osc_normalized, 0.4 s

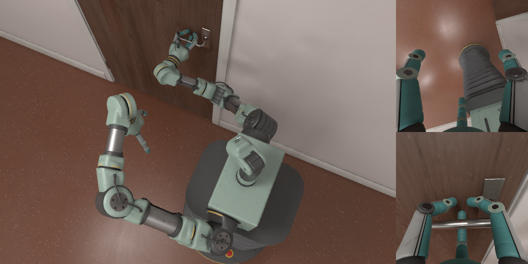R 488 -573 1032, -8 -99 -8, -86 11 -50, 24, tips 0 -20 147, 17 10 146, -17 10 146. L 453 -8 1211, 0 0 -100, 0 -100 0, 142, tips 0 82 147, 71 -41 147, -71 -41 147. Camera 66 294 2475, 13 -30 -95, -92 -40 0

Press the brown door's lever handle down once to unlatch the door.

[-0.012, 0.004, -0.137, -0.005, 0.268, -0.001, 0.66, 0.000, 0.000, 0.000, 0.000, 0.000, 0.000, 0.000, 0.000, 0.000, 0.000, 0.000, 0.000, 0.000, 0.000, 0.000, -1.00, 0.000, 0.000, 0.000, 0.000, 0.000, 0.000, 0.000, 0.000, 0.000]
